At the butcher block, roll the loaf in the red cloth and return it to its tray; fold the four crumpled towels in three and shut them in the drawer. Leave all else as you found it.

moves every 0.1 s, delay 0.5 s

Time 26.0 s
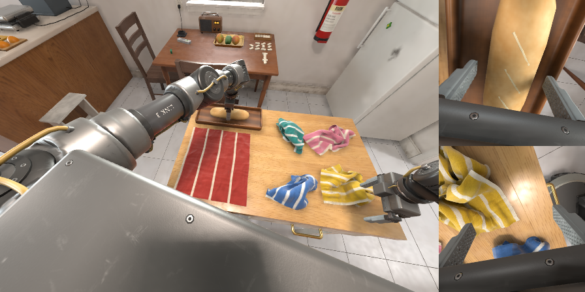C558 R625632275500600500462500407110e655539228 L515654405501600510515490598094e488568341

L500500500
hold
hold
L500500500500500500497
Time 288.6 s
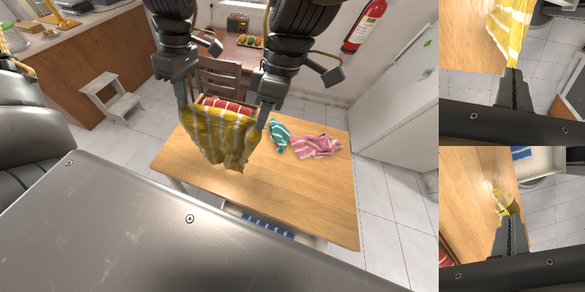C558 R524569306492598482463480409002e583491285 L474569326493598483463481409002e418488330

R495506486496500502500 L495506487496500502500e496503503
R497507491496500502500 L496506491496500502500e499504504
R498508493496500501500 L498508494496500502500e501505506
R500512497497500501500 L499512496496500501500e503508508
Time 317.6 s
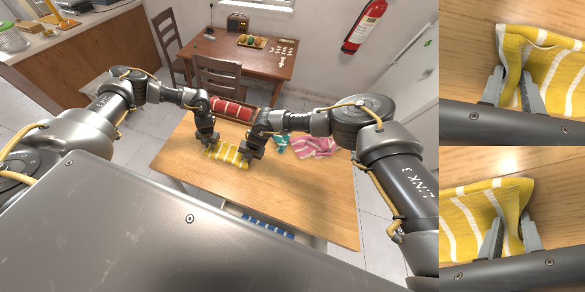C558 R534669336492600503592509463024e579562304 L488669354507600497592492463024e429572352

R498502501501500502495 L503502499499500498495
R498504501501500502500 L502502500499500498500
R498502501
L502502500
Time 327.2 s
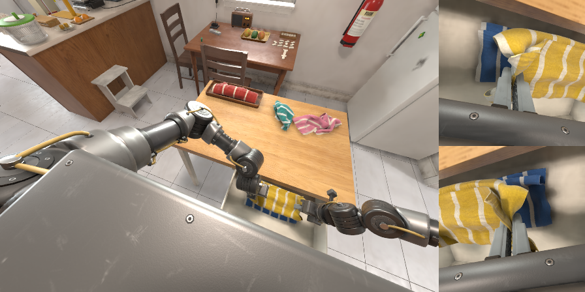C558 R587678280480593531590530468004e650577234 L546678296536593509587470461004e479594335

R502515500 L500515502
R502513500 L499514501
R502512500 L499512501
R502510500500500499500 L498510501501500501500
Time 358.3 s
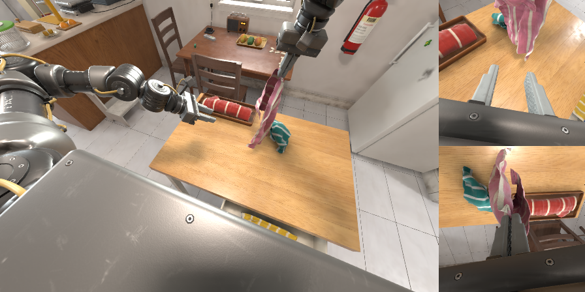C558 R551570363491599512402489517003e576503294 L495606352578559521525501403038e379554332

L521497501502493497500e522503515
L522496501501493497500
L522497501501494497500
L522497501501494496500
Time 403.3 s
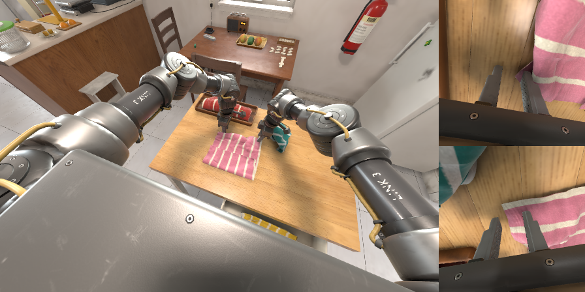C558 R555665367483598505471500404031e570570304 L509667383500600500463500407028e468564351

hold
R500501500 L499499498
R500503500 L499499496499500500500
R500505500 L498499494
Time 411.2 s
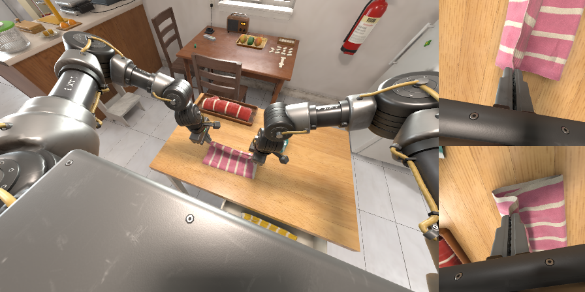C558 R541649327504597526463525411002e588550303 L487647348529594516467526409002e414553352

R497515489502500498500 L496517489503500500500
R497515490502500499500 L496516490503500501500
R497514491502500499500 L497515491503500501500
R498513492502500499500 L497514492502499501500
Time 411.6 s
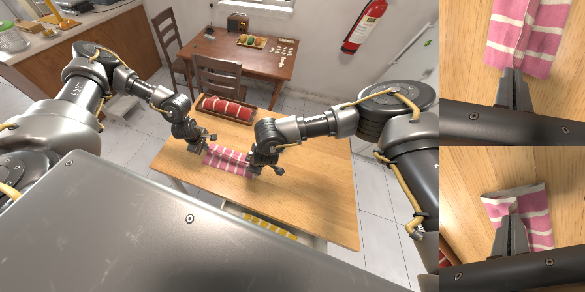C558 R539654321507595529464529411002e585555304 L485653342528594521467530410002e415557352

R499510495 L498511495502499501500
R499507497502501499500 L498508497502499501500
R500504498 L498505498502500501500
hold
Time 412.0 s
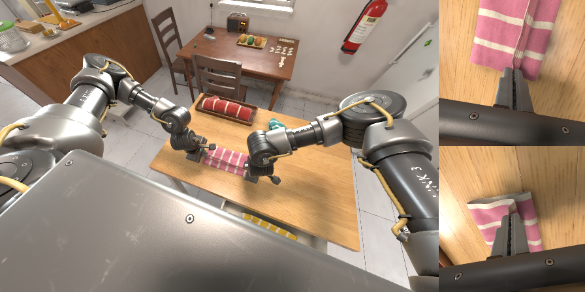C558 R537660316509594532464533413002e581561304 L483659337528593524467533411002e416565351

hold
hold
hold
hold
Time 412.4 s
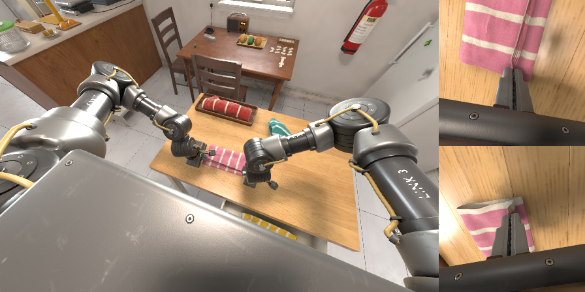C558 R536664314510594534464535413002e579565304 L482664335526593527468535412002e417569350

hold
hold
hold
hold
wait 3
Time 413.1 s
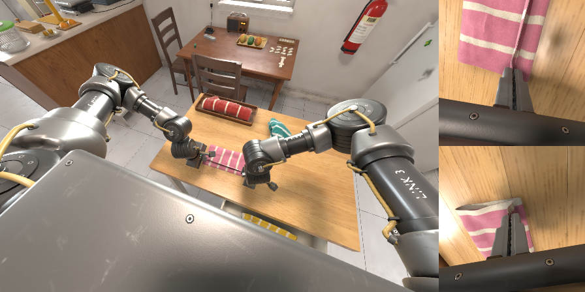C558 R536665314510593535464536414002e578565304 L482665335526592528468536412002e417570350

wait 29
R500500500500500500510 L500500500500500500508
R500500500500500500508
hold
hold
L500499500500500500497
hold
hold
L500500500500500500509
hold
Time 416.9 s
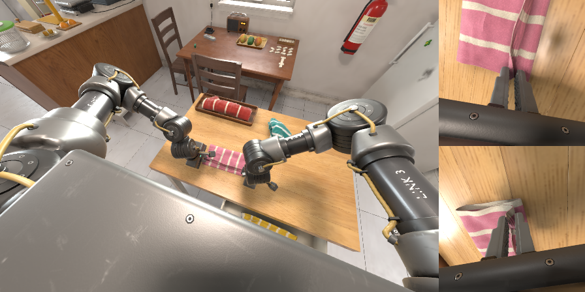C558 R536665314510593535464536414010e578565304 L482665335526592528468536412010e417570350

hold
R500500499500500500509 L500500499500500500509
hold
hold
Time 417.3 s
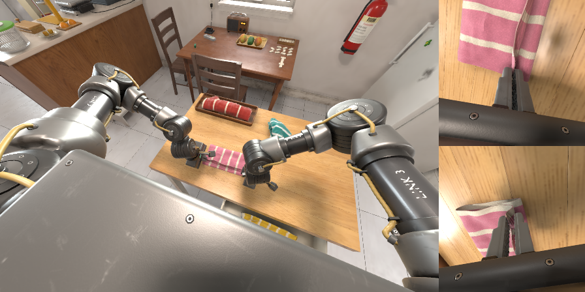C558 R536665314510593535464536414010e578565304 L482664335526592528467536412003e417570350

hold
R501500500499500500500
R501501500495500502500 L501501500495500503500
R500501500489500504500 L501502499490500507500
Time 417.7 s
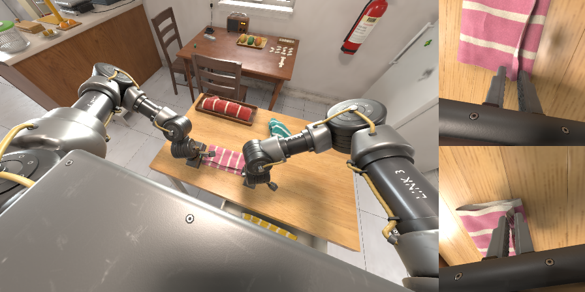C558 R536665314510593535464536414016e578565304 L482664335526592528468536412018e417570350

R500502500485499505500 L501501500487500509500
R501502500484499505500e517495497 L501502499486500510500
R500501499484500505500 L500501499486501510500
R499501498485500505500 L500501498486501510500
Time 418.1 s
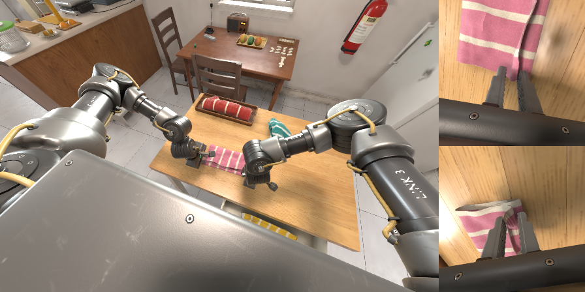C558 R536665314510594534464535413019e578565304 L482665335526593528467535412018e417570350

R497501496487500505500 L498501496488500508500e518491504
R497502494489500504500 L498502493490500507500
R497502491490500503500 L497502490492500506500
R496501488491500502500 L495502487493501506500
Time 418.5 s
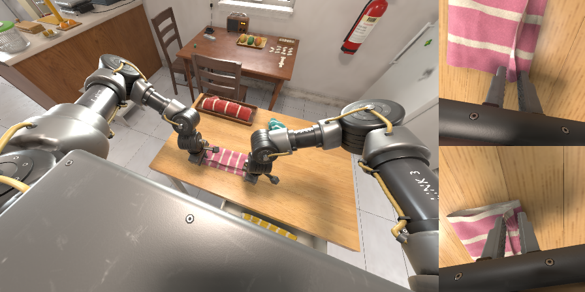C558 R536666314504599516463516408019e584565303 L482666334515598512464516408018e424565352

R494500486494500501500 L494500485495500505500
R493500484 L493500483498500504500
R494499485 L494499484
R495498487500499500504 L494498486501500502504
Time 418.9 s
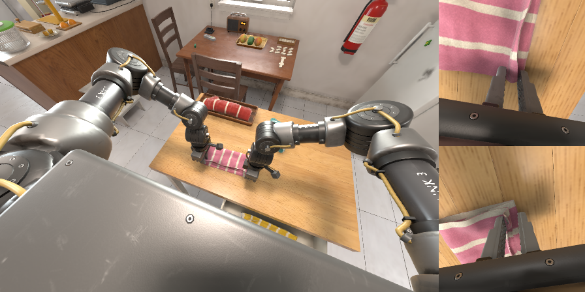C558 R535666312498600497463496407019e587565302 L482666332503600495463497407018e432562354

R497495492501496501500e500494501 L497495492502496502500
R499492497502491501508 L499491497502491501508
R501487501502488501500 L501486501502488500500
R501483502502487501504 L501483502502487500504
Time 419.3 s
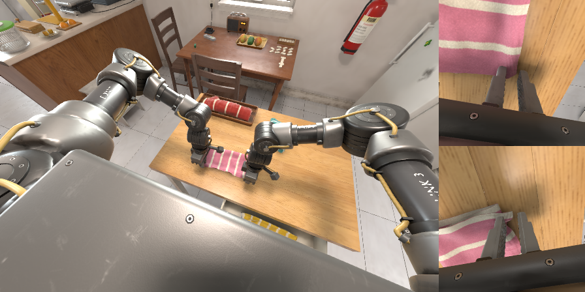C558 R533666306497600492463491408019e587566302 L479666326498600491463491407018e435563354

R501484502502487501500 L501484502502487500500
R501487502503486501500 L501488502502486501503
R501493503502484501500 L501493502501484500500
R501497504502482500505 L502497502500482500503
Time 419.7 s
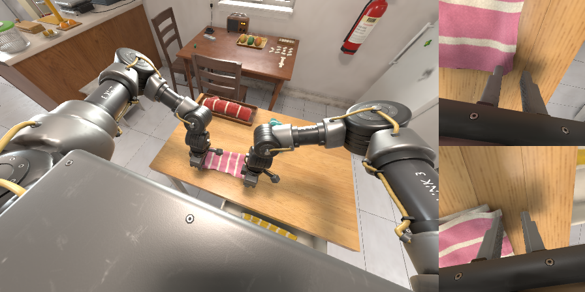C558 R533664304496600493470492405027e587565302 L478664324497600493470492405026e436562354

R502500505501481500500 L502499503500481500500
R501500505502480500500 L502500504500480500500
R502500505502480500500 L502500505500480500500
R503500505502480500505e497492501 L503500505500480500505e499499500
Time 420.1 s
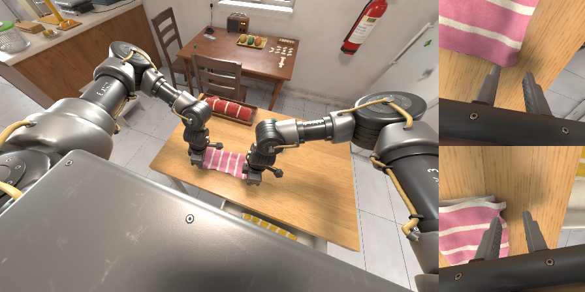C558 R533659305496600496488495401031e588559303 L479659325498600495488495401033e435558355

R503500507501480501500e498492501 L504500506501480500500e500497501
R504500508501480501503 L505500507501480500500
R503500508501480501500 L505501508500480500500
R504501509502480500500 L505501508500480500505
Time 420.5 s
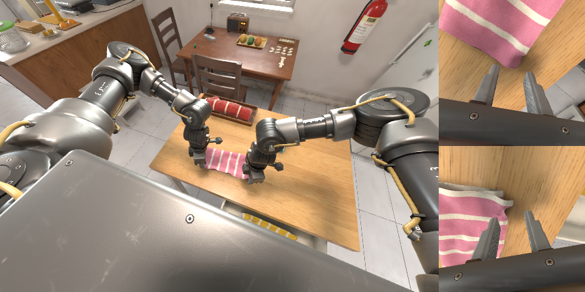C558 R534659307497600497517498401036e587557303 L480658327500600495517495402036e433559355

R504501510502480500500 L505501509500480500500
R504501511502480500505 L506501510501480500503
R504501511502480500500 L506501511500479500500
R504501512502480500500 L507501511500480499500
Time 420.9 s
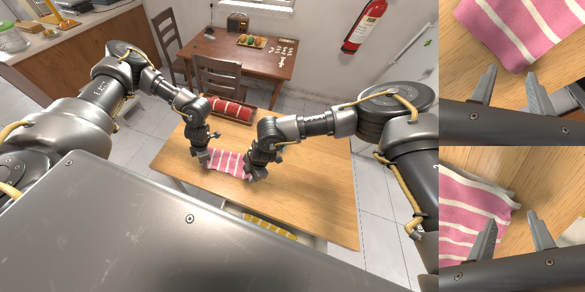C558 R535658310497600498539499408044e587554303 L481658329501600496539496408041e433558355

R505501512502480501500 L507501512500480499500
R505501513501480501505e498493501 L507502512501480500505
R505502513501480500500e496494501 L507502513501480500500
R505502514502480500503e498499501 L508502513500480500500
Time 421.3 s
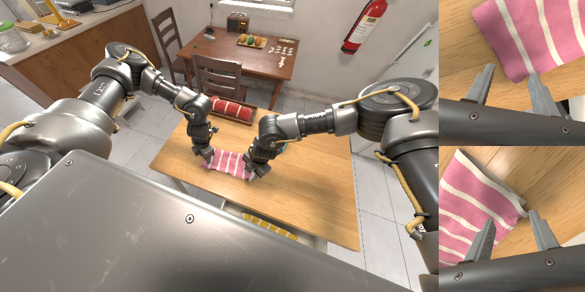C558 R536659314497600499562501422049e586553304 L483659332502600496562496422049e433559355

R506503515502480500500e501503500 L508503514500480500500
R506503515502481501500e505506499 L508503514500481500500
R504502511501486501500e502504500 L506502510501486500500
Re503503499 L503501504500493500503
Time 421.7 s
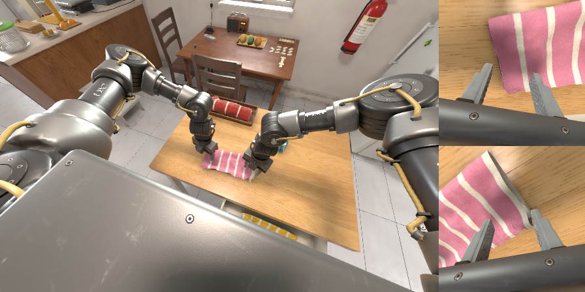C558 R538660319496600500583503444054e585550304 L486660338503600497583496444054e433560355

L501500500
hold
hold
hold
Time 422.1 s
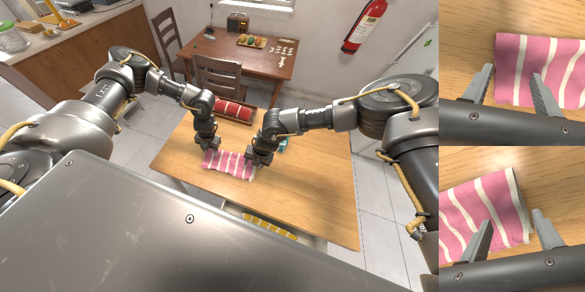C558 R540661324495600501594505466057e586552303 L489660343504600498594496466054e434561354

hold
R499502499500499500500 L498502497500499500500
R497504499500498499500 L495504493500498500500
R496505499500497499500 L494505491500497500500
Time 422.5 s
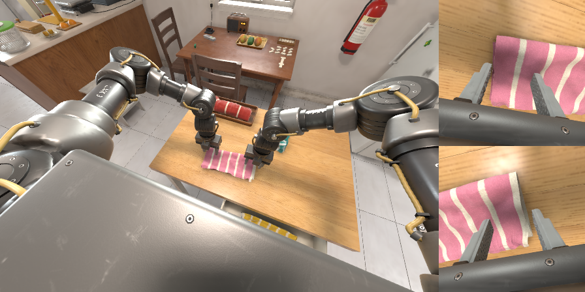C558 R540661325495600502594505467057e587552304 L489661343504600498594496467057e435561355

R496506499500497500500e498508500 L494506492500497500500
R498506499500497500500e504513498 L496506494500497500500
R499507499500497500500e504514498 L498506496500497500500
R500507500 L499507498
R500508500 L499508499
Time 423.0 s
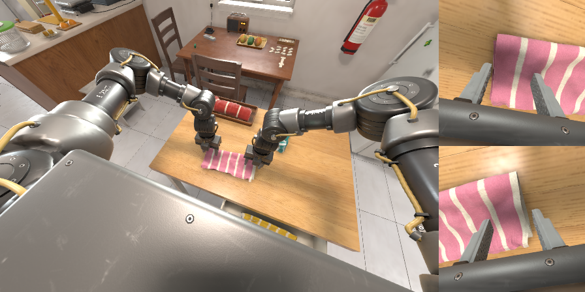C558 R540662324495600501595505468057e586553304 L488661342504600498595496468057e434562354

R500507500 L499508500
R499508499 L500509500
R500509500 L500509500
R500508500 L500508500
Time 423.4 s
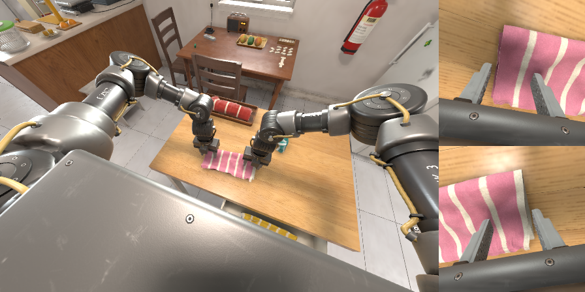C558 R539664324496600501596505472057e586557303 L487663339504600498596496473057e433564354

R501506500 L500506499
R500504500 L500504499
hold
R500502500501500500490 L500502500500500500491
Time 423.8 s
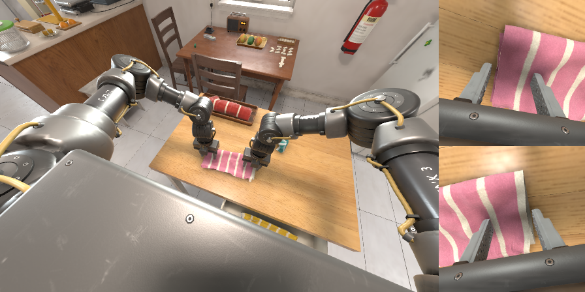C558 R539666324496600501596504472057e586559303 L487666339504600498596496473057e433566354

R499502500501500501490 L501502499499500499500
R497502500501500502490 L503501499499500498483
R496502501500500503500 L504501499e499499500
R495502501501500503490 L503501499499500498490e499498500
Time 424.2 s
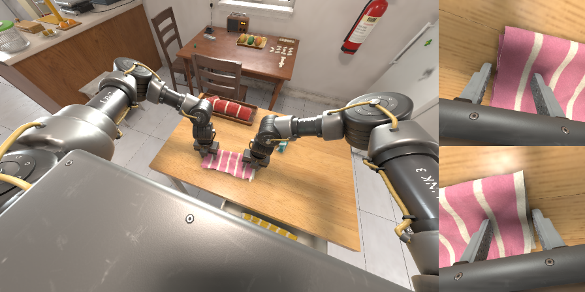C558 R539669324496600501596504472057e585560303 L487669339504600498596496473057e433568353

R494502502501500504490 L504501499499500497500
R495502501501500503490 L503501500499500498493
R494502501501500503490 L504502499499500498500
R494503502501500503490 L503501500499500498492
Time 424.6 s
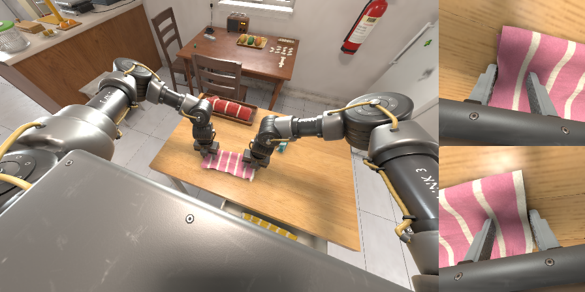C558 R539669324496600502596505472047e586561303 L487669339505600498596494473040e432568354

R496503502501500503490 L503502499499500497500
R496503502501500504490 L503502500499500497493
R497503501501500503490 L503502499498500497500
R496503501501500503490 L503502500
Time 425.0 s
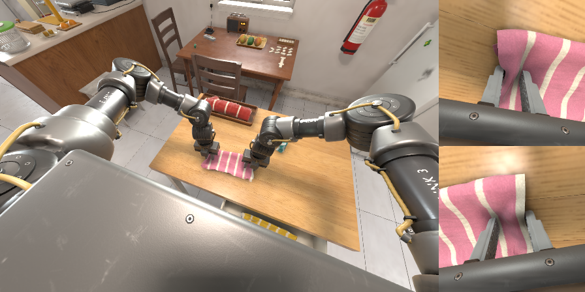C557 R538669325493600503596508473037e586561303 L488669339508600497596492473024e432568354

R497503501501501503495 L503502500499500498500
R497504501501501503495 L504503499499500497500
hold
hold
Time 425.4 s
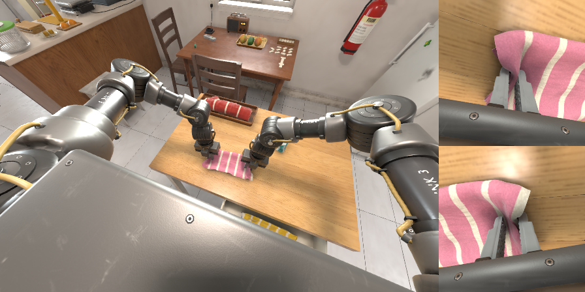C557 R536669325490599504596511473020e588562303 L489669339511599496596489473009e431568353

L504503499
R499504501500500501490
hold
hold
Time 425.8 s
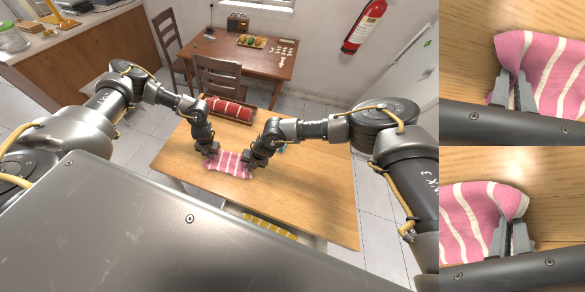C557 R535669326486599506595515473006e590563302 L490669338513599495595486473009e429569353

R500501501 L504500500
R500498501501500502500 L503497500498501497500
R500495501 L501495501498500497495
R500492500501500502500 L498492501
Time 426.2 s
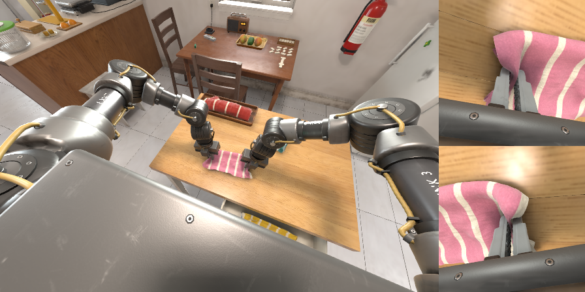C557 R535669326486599506595515473005e590563302 L490669339513599495595486474009e429569353

R499490500501500502500 L498490500500500498500
R499490500501500502500 L498489500500500498500
R500489500501500502500 L499489501499500498500
R501489500501500502500 L500489501499500498500
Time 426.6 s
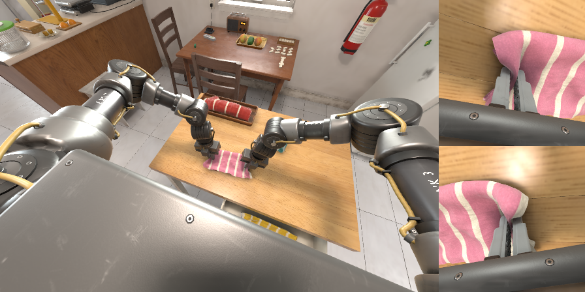C558 R535668325484599506595517473005e590562301 L490668338515599494595484473008e428569352

R501488501500501503500 L500488501499501498500
R500487501500502503500 L500487502499502497500
R501486502500503504500 L501486504499503497500
R501485503501503504500 L502485506500504497500
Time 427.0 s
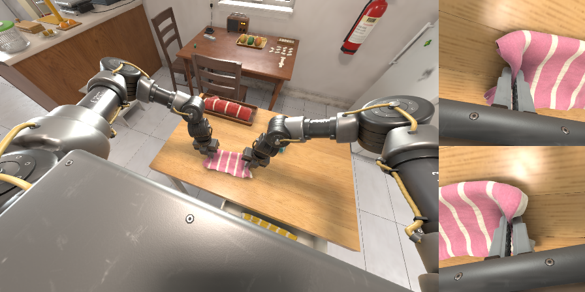C558 R534664325482598507594520473005e593560301 L490664338518598493595481474004e424566352

R502484504501503504500 L503484508500504497500
R503483505500503503500 L504483510500503496500
R503483505500503503500e507487498 L505483512499503496500
R502482506500503503500 L505482513499503497500
